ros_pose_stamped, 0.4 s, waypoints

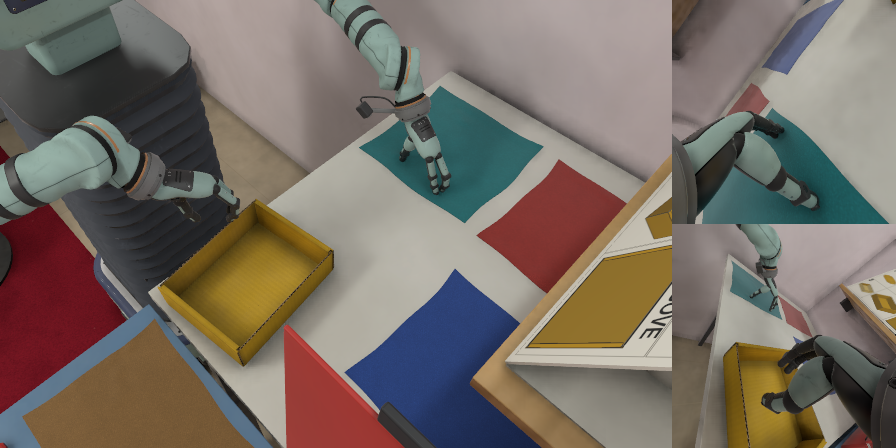R 435 -38 129, 8 10 -99, 64 75 13, 40, tips 13 13 104, 18 65 105, 3 66 105. L 554 335 11, 2 0 -100, -99 16 -2, 81, tips 13 11 103, 18 -88 105, 3 -90 105. Base. Camera 917 -245 780, -42 41 -81, 71 71 -1
right_pose: {position: {x: 0.4346, y: -0.0384, z: 0.1288}, orientation: {x: 0.344, y: 0.937, z: 0.063, w: 0.019}}
right_gripper: {position: 0.0399}
right_thumb: {thumb_x: 0.0127, thumb_y: 0.0130, thumb_z: 0.1042}
right_index: {index_x: 0.0179, index_y: 0.0654, index_z: 0.1054}
right_middle: {middle_x: 0.0033, middle_y: 0.0657, middle_z: 0.1054}
left_pose: {position: {x: 0.5536, y: 0.3350, z: 0.0109}, orientation: {x: -0.649, y: 0.760, z: -0.006, w: 0.007}}
left_gripper: {position: 0.0806}
left_thumb: {thumb_x: 0.0129, thumb_y: 0.0115, thumb_z: 0.1028}
left_index: {index_x: 0.0177, index_y: -0.0882, index_z: 0.1045}
left_middle: {middle_x: 0.0033, middle_y: -0.0902, middle_z: 0.1046}
base: {forward: 0.0000, left: 0.0000, turn_left: 0.000}

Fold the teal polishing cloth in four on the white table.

right_pose: {position: {x: 0.4346, y: -0.0383, z: 0.1288}, orientation: {x: 0.344, y: 0.937, z: 0.063, w: 0.019}}
right_gripper: {position: 0.0402}
right_thumb: {thumb_x: 0.0129, thumb_y: 0.0128, thumb_z: 0.1042}
right_index: {index_x: 0.0178, index_y: 0.0651, index_z: 0.1054}
right_middle: {middle_x: 0.0034, middle_y: 0.0653, middle_z: 0.1053}
left_pose: {position: {x: 0.5548, y: 0.3156, z: 0.0106}, orientation: {x: -0.649, y: 0.761, z: -0.008, w: 0.008}}
left_thumb: {thumb_x: 0.0140, thumb_y: 0.0094, thumb_z: 0.1038}
left_index: {index_x: 0.0177, index_y: -0.0894, index_z: 0.1044}
left_middle: {middle_x: 0.0033, middle_y: -0.0902, middle_z: 0.1056}
base: {forward: 0.0000, left: -0.0002, turn_left: 0.000}
